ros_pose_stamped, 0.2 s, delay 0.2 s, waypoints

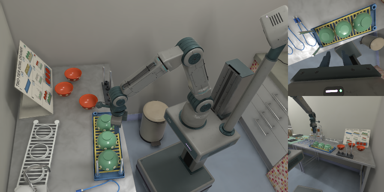R 521 -53 1055, -2 1 -100, -54 -84 0, 36. Base. Camera 845 584 2047, -40 -56 -72, -87 47 11
pose: {position: {x: 0.5212, y: -0.0528, z: 1.0552}, orientation: {x: -0.959, y: 0.284, z: 0.012, w: 0.003}}
gripper: {position: 0.0364}
base: {forward: 0.0000, left: 0.0000, turn_left: 0.000}

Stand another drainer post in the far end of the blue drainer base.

pose: {position: {x: 0.5010, y: -0.1136, z: 1.0608}, orientation: {x: -0.951, y: 0.309, z: 0.016, w: 0.006}}
base: {forward: 0.0001, left: 0.0000, turn_left: 0.000}
